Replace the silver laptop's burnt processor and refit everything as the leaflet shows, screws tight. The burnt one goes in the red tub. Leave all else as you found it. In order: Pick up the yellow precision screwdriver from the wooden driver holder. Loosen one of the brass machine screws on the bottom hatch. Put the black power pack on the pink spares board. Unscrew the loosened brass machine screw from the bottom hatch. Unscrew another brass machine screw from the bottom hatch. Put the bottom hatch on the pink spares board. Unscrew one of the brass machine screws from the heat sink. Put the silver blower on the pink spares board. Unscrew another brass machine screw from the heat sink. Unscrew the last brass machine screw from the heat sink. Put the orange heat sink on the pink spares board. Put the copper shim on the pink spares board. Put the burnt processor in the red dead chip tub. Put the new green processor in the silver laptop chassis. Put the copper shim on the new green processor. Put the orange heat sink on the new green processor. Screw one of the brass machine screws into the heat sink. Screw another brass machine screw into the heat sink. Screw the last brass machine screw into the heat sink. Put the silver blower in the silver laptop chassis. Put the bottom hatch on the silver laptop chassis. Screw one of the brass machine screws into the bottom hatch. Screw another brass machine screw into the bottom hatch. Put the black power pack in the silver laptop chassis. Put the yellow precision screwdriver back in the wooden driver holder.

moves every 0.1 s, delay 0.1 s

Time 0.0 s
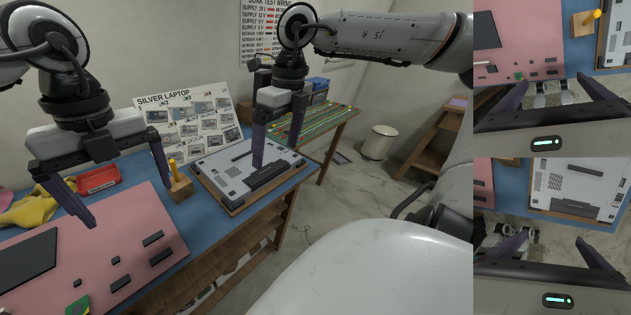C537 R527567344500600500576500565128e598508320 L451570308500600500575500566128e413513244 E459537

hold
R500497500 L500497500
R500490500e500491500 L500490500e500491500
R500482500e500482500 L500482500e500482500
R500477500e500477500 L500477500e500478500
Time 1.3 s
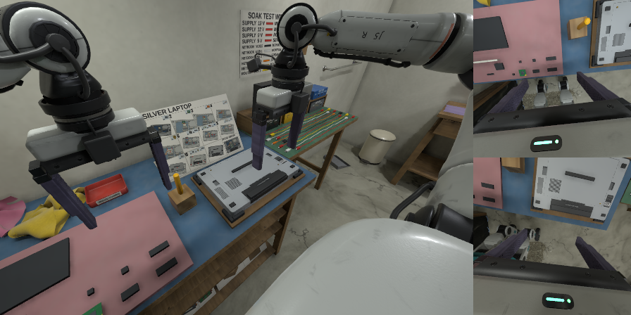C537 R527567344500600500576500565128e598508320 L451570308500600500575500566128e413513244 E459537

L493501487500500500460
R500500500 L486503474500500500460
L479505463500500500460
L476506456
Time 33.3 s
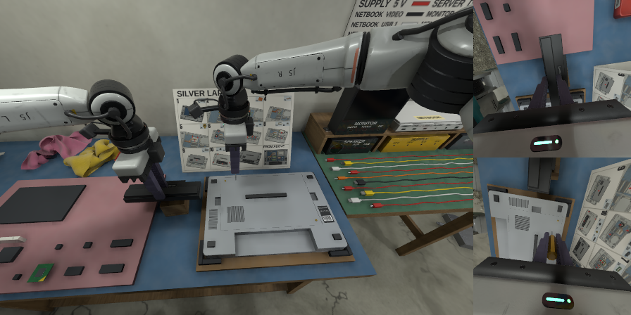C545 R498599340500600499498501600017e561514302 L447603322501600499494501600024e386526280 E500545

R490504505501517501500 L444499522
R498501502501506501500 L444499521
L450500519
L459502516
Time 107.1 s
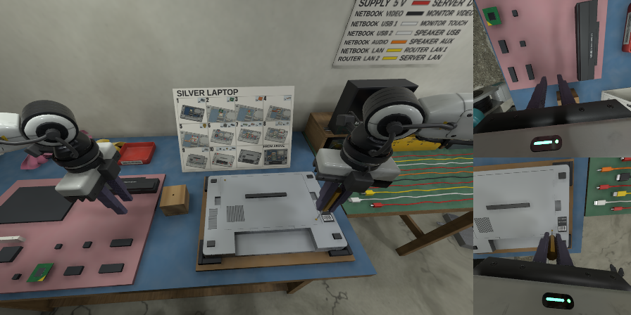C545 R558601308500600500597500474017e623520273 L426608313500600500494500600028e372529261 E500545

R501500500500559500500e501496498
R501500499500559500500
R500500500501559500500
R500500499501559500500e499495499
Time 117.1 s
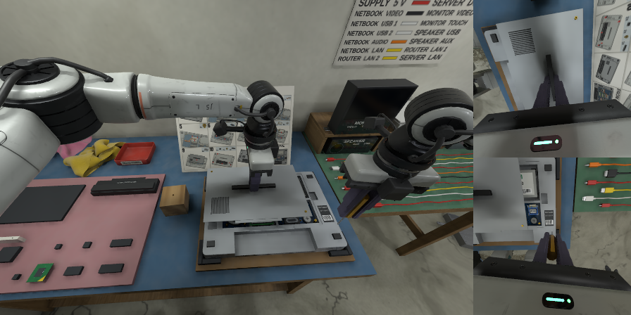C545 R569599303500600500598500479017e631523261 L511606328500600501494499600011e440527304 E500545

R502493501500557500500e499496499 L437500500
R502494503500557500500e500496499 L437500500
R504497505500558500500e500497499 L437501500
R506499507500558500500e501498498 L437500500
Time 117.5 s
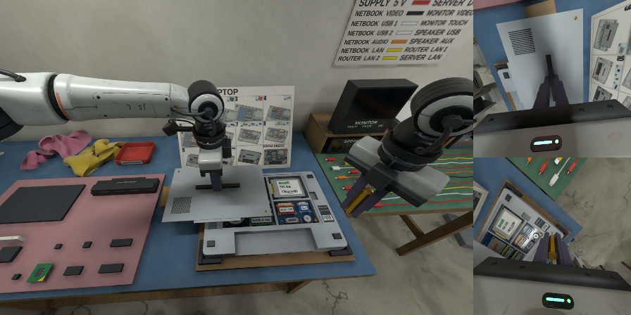C545 R570596304500600500547500412017e631521261 L485606328501600501494499600011e415526300 E500545

R508500507500557500500e501500498 L437500500
R508500507501557500500e501499497 L438500500
R508501508501558499500 L438500500
R508500508500558499500 L438500500e465503468
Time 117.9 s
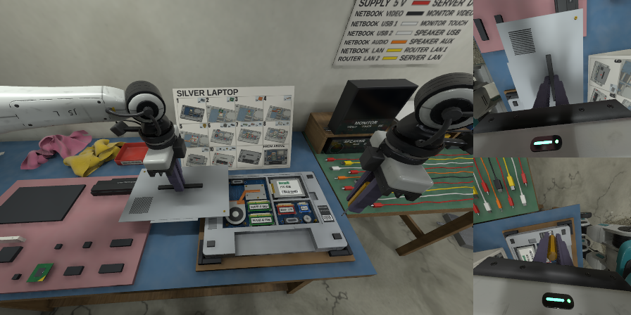C545 R573596307500600500463500407017e631520260 L457606328501600501494500600011e394526288 E500545

R508500508500557500500 L438500501e469501467
R508500508501557500500 L438500501
R506500506501557500500 L438500500
R505500505500558500500e499496500 L438500500
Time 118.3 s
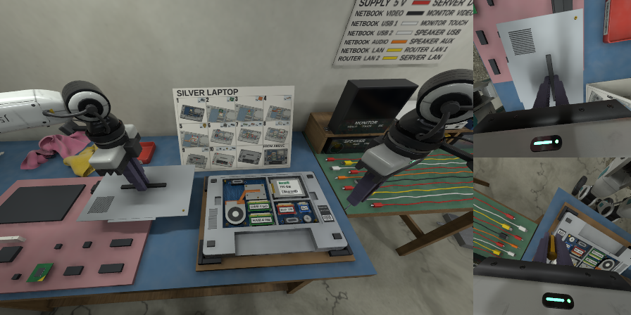C545 R577596311500600500405500469017e631520260 L430606328501600500494500600011e379528273 E500545

R504500504500558500500e499495500 L438500500
R504500504500557499500e500497500 L437500500
R505500504500557499500e499498501 L437500500
R505500504500558500500e499497500 L438499501
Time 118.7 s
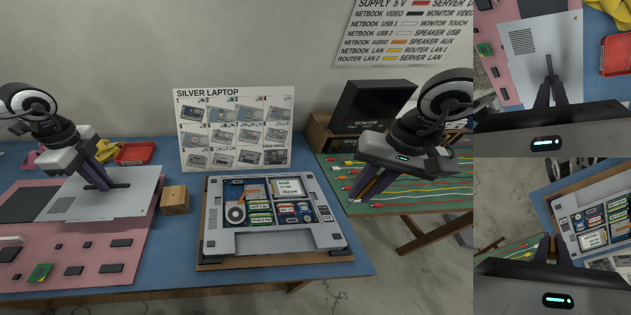C545 R579596313500600500415500553017e631519260 L402607328501600500494500600011e371531260 E500545

R504500504500558500500e500500500 L438499501500500501500
R504500504500553500500e501506501 L438499500
R503500502500533499500 L438500500
R501500501500512500500 L439500501
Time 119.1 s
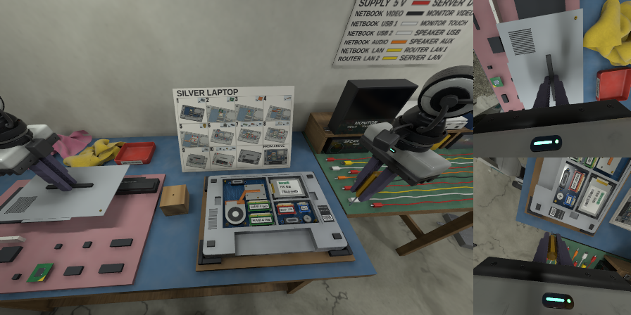C545 R581596315500600500483500599017e631520260 L375606328501600500494500600011e369532253 E500545

R499500500 L443500501
R500500500500500500500 L450502501
L464506501
L479512502
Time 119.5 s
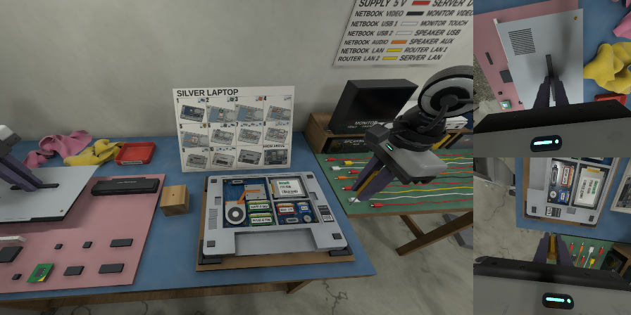C545 R581596315500600500494500600017e631520260 L350607328501600500494500600011e370533256 E500545

L490519502
L497523501
L499523501
L500520501
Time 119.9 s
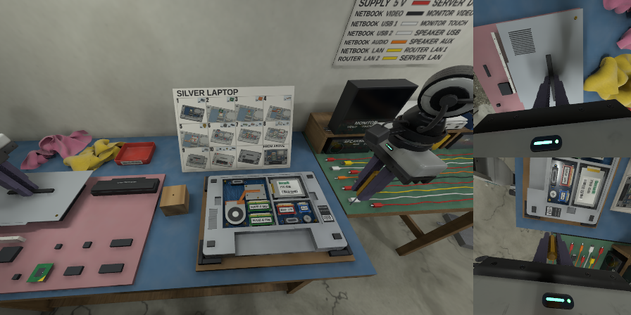C545 R581596315500600500494500600017e631520260 L344613328500600500494500600011e371536259 E500545

L501514500
L501509500
L500507500
L500507500
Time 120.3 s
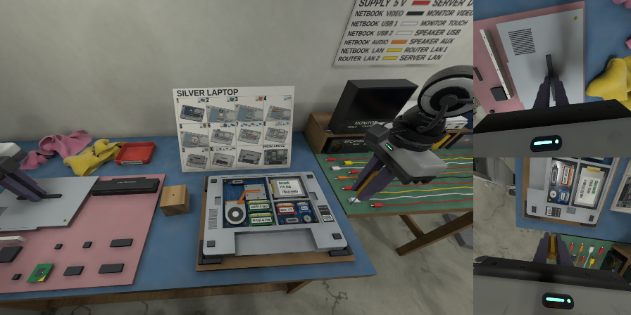C545 R581596315500600500494500600017e631520260 L344621328500600500494500600011e371538260 E500545

hold
hold
hold
L500500500
hold
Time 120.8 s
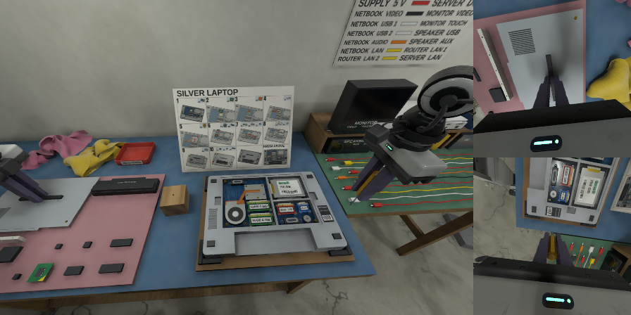C545 R581596315500600500494500600017e631520260 L344623328500600500494500600011e371539260 E500545

hold
hold
L500501500500500500517
hold
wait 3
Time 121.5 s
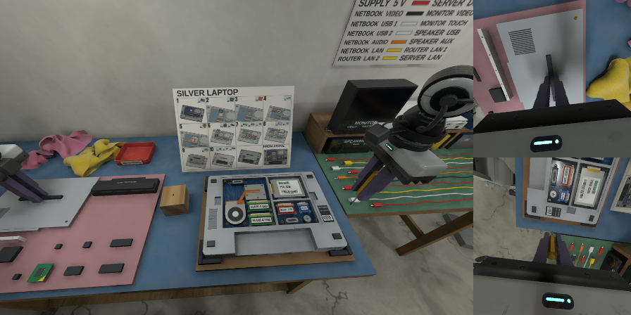C545 R581596315500600500494500600017e631520260 L344623328500600500494500600022e371539260 E500545

hold
L500499500
L500497500
L500494500
L500493500
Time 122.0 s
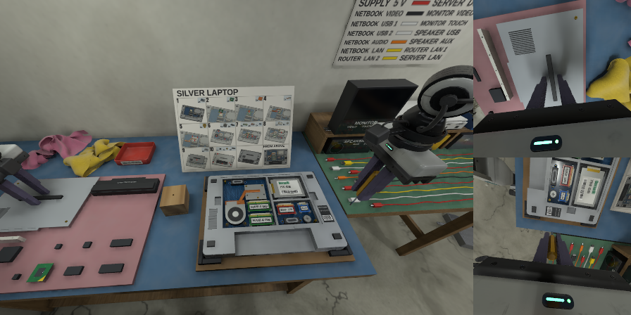C545 R581596315500600500494500600017e631520260 L344623328500600500494500600028e371539260 E500545

L500488500
L500477500
L505471500500501500540
L516475498500502500540
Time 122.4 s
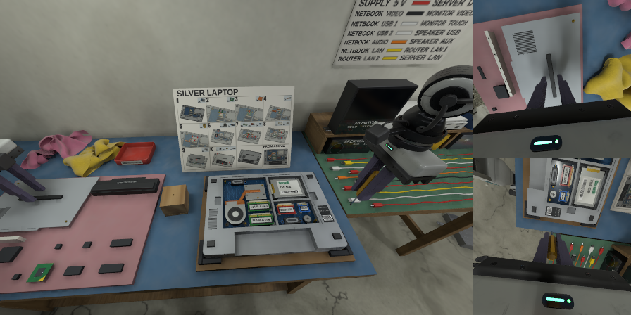C545 R581596315500600500494500600017e631520260 L344616328500600500494500600028e371537259 E500545

L531484497500504500540
L547493496500507500540
L559498495499509500540
L563500494499509499525
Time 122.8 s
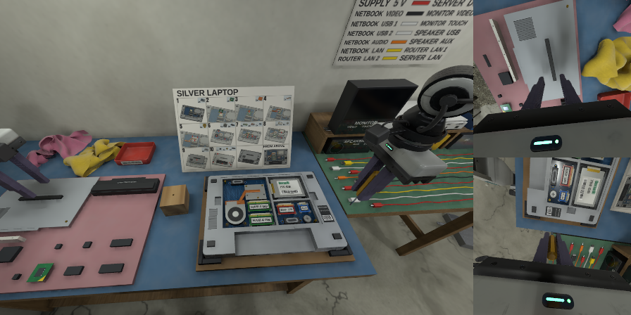C545 R581596315500600500494500600017e631520260 L357609327500600501501499600052e368535253 E500545

L564500494500509499500
L564500494500509499500e502496504
L564501494499509499500
L564501494499509499500
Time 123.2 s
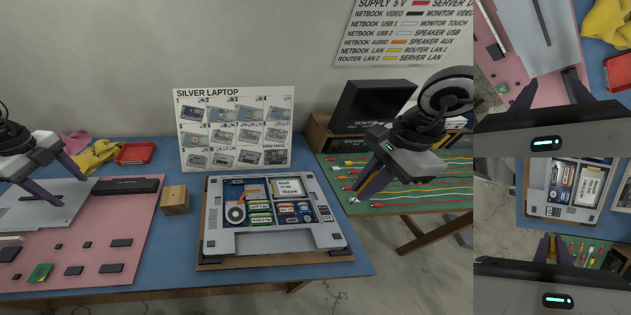C545 R581596315500600500494500600017e631520260 L384608325499600501515499599077e368534251 E500545

L564501494499509499500
L564500495500509499500
L564500494500509499500e513494527
L563501494499509499500e518493533
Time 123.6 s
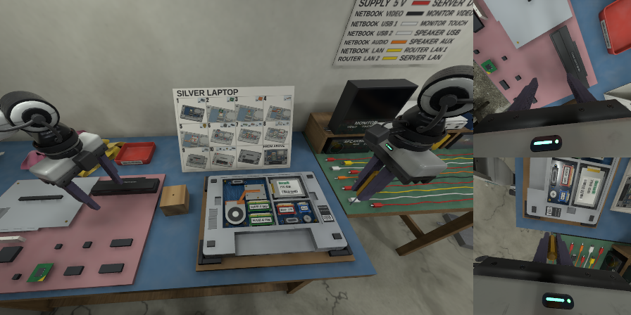C545 R581596315500600500494500600017e631520260 L412608322499600501528500596077e371533260 E500545

L563500495499509499500e521495535
L564500494500509499500e527495537
L563500494500509499500e529497536
L563499494500509499500e535497537
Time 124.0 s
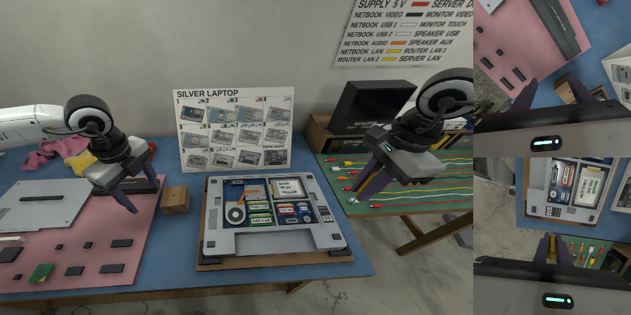C545 R581596315500600500494500600017e631520260 L440609320499600500541500591077e381530275 E500545

L563500494500509499500e539497536
L563501495500509499500e544496534
L563500495500509499500e547498531
L563499494500509499500e552500528
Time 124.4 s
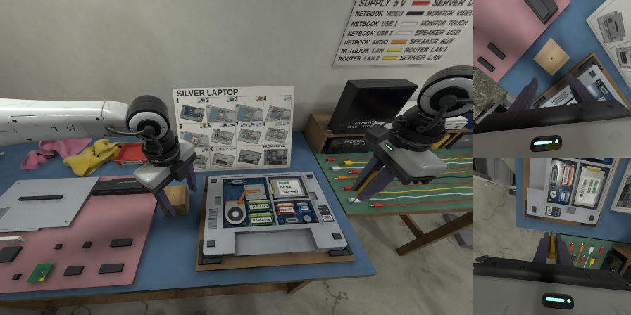C545 R581596315500600500494500600017e631520260 L464608317499600500551500586077e399529291 E500545

L561500494500508499500
L555500495500508499500
L545502496500506499500
L530505498501504499500
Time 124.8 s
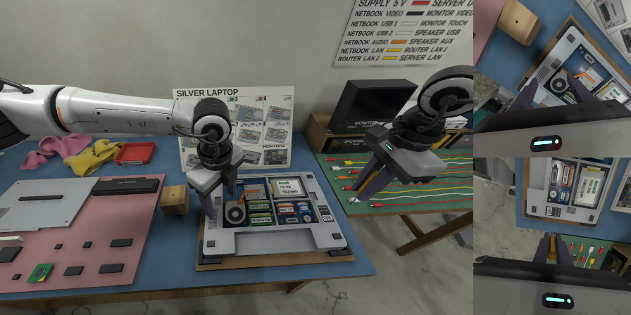C545 R581596315500600500494500600017e631520260 L494608315499600499563501577077e421529302 E500545

L516507499501503499500
L506505500
hold
hold
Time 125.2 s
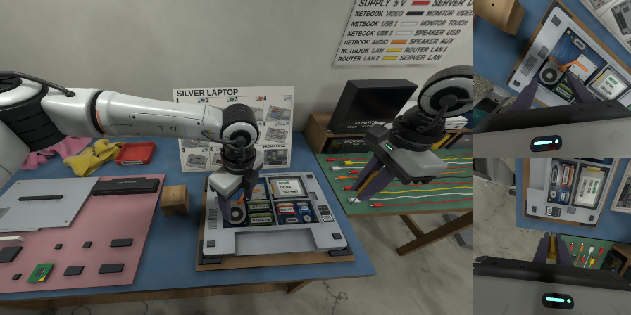C545 R581596315500600500494500600017e631520260 L503611314500600500567500575077e430531304 E500545

hold
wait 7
L500499499
hold
hold
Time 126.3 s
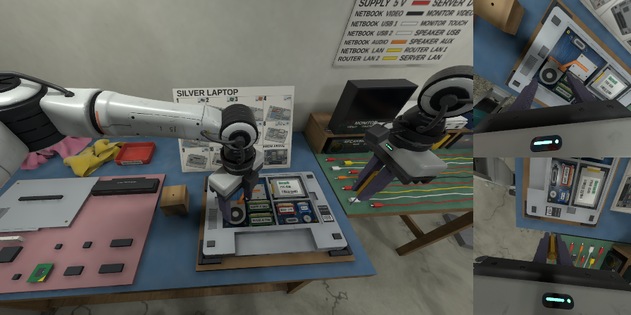C545 R581596315500600500494500600017e631520260 L503610314500600500567500574077e429531304 E500545

L499500500
hold
hold
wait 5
L500509500
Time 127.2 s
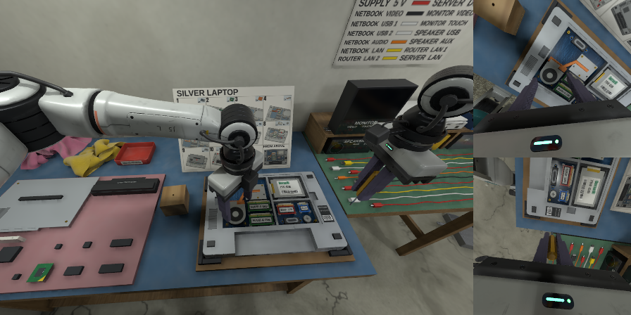C545 R581596315500600500494500600017e631520260 L503610314500600500567500574077e429531304 E500545

L501517501
L501518501
L500515500
L500511500
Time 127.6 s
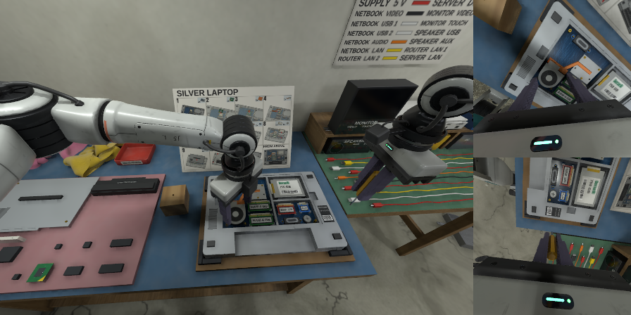C545 R581596315500600500494500600017e631520260 L503617314500600500567500574077e430534304 E500545

L500507500
L500504500
hold
hold
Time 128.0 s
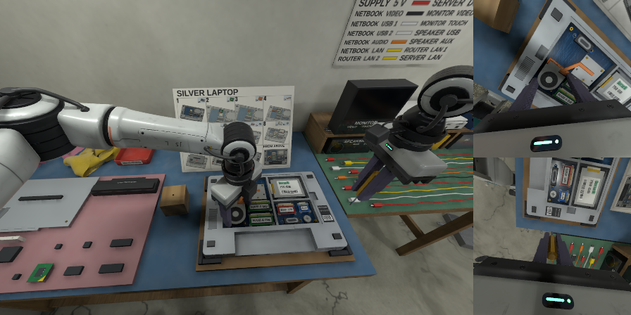C545 R581596315500600500494500600017e631520260 L503619314500600500567500574077e430536304 E500545

L499500500500500500460
L499500500500500500460
L500500500500500500460
hold
L501500500500500500460
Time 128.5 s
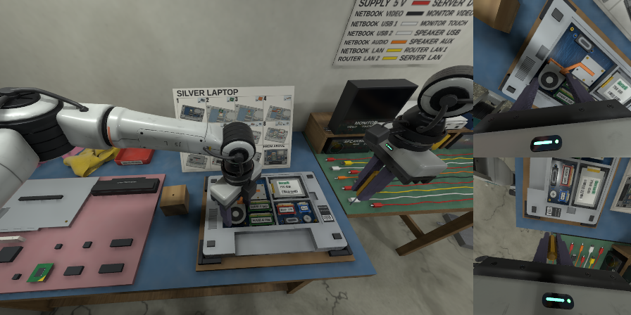C545 R581596315500600500494500600017e631520260 L503619314500600500567500574072e430535304 E500545

L501500500500500500490
L500499500500500500490
L500497500500500500490
L501494500
L501493500
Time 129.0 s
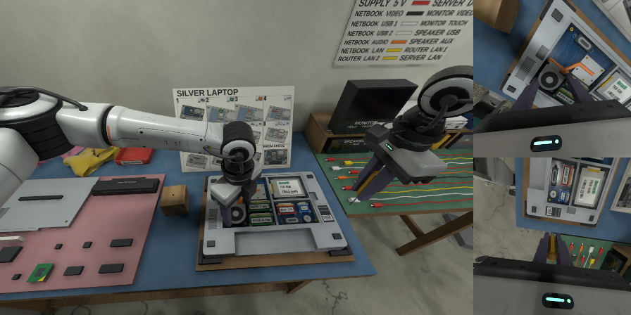C545 R581596315500600500494500600017e631520260 L503619314500600500567500574072e430535304 E500545

L500494500
L500494500
L500495501
hold
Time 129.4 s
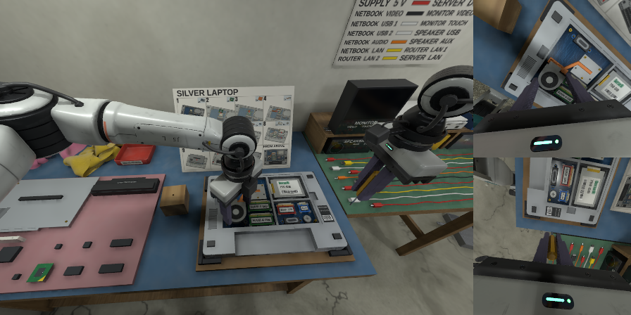C545 R581596315500600500494500600017e631520260 L503616314500600500567500574072e430534304 E500545

L500499500
hold
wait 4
R485500505500502500500 L500491500
R469500510500504500500 L499481500
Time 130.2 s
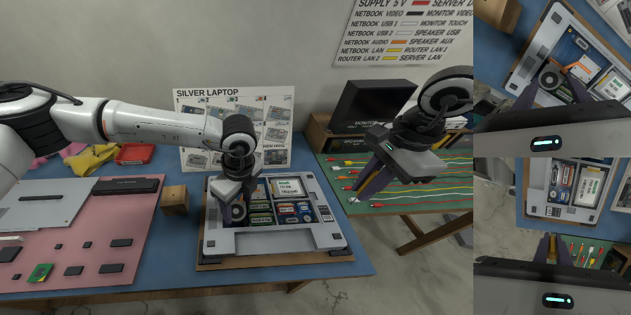C545 R581596315500600500494500600017e631520260 L503615314500600500567500574072e430533304 E500545

R455500514500504500500 L496479500
R447500517500505500500 L492483500
R444500519500505500500e460485541 L480489500
R443500520501504501500e457488538 L466494501
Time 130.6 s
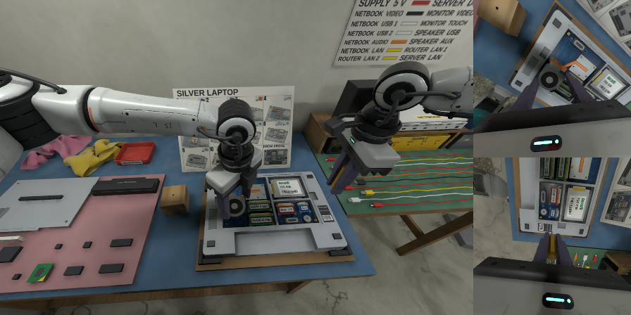C545 R563596321501600499501501600017e620515275 L501608314500600500567500574072e427529303 E500545

R442500519501504501500e456492534 L451497502
R442500518501505501500 L441499502
R443499519501504501500 L436501501e446498473
R444499519501504500500 L436501501
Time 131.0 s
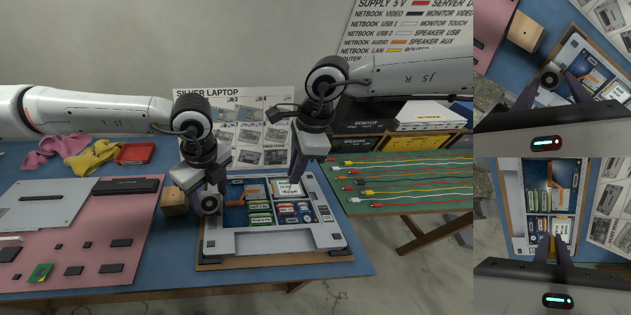C545 R538596329501600499508501600017e600511291 L481606315501600501567499574072e408529297 E500545

R449500517501505500500 L437500501
R456501515501505501500 L436500501499499501500
R469503511501504501500 L436499501
R481507507500504501500 L438500501
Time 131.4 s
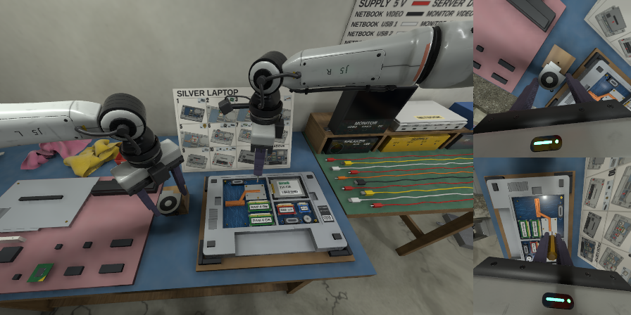C545 R516596336501600500514500599017e579512300 L453606315501600500566499575072e386530281 E500545

R491513504500504501500 L443501501
R497516502501504500500 L450502501e480501467
R500511500 L464507501
R501503500500501500500 L479513501
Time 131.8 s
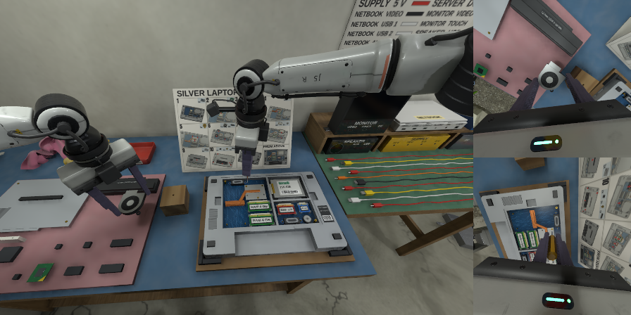C545 R510601338500600500520500598017e573515302 L428606315501600500566500575072e374531264 E500545

L491520500
L497524500
L499524501
L500521501
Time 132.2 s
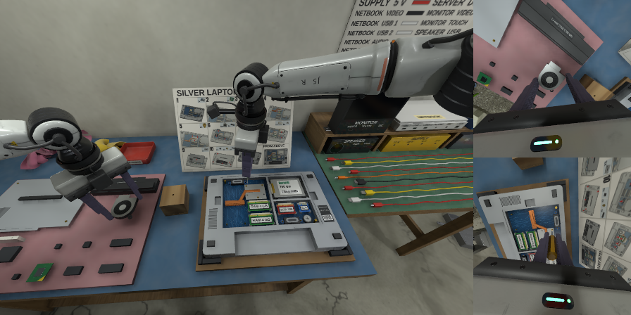C545 R510602338500600500521500598017e573516302 L422613315500600500566500575072e372534261 E500545

L500516500
L500511500
L500508500
L500507500
